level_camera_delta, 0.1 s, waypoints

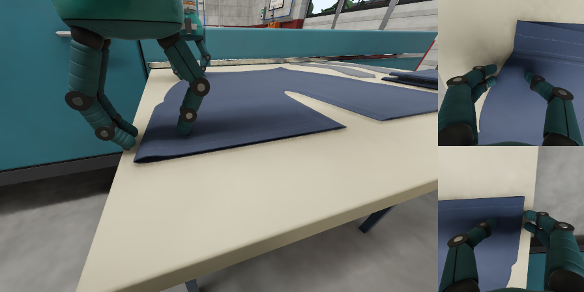R -75 86 165, 0 100 0, -96 0 -29, 46, tips 0 -32 145, 12 30 147, -12 30 147. L -89 90 537, 0 100 0, 96 0 29, 46, tips 0 32 146, 12 -31 146, -12 -31 146. Base. Head 23 34. Camera 907, 0 56 83, 100 0 0

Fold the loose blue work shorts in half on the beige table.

R500504500500501499499t500500500i500500500m500500500 L500504500500501500501t500500499i500500500m500500500 B500500500 E499500
